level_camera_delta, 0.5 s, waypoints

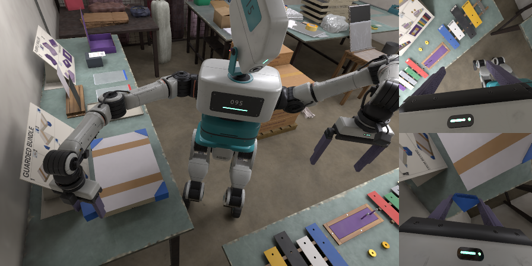R -316 731 349, 1 100 0, 97 -1 -23, 77. L 470 534 436, 0 100 0, -99 0 15, 128. Base. Camera 904, 5 70 71, 100 -7 0

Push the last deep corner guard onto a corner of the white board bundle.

R498568486500517501490 L500500500500500500500 B500500500
